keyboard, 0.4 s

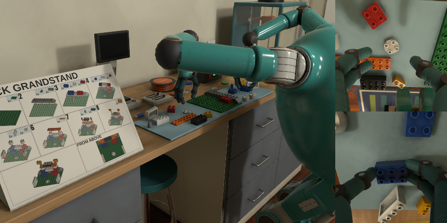R 389 461 1491, 0 100 0, -77 0 64, 42, tips 0 -29 145, 12 29 147, -12 30 146. L 79 417 1202, 0 100 1, 70 0 72, 57, tips 0 38 146, 12 -36 147, -12 -37 147. Base. Camera 494, 0 37 93, 100 0 0

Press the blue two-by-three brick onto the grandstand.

R> a42 r36 s27 e1 x17 thumb 0 2 -1 index 0 -1 -1 middle 0 -1 -1 L> a1 r1
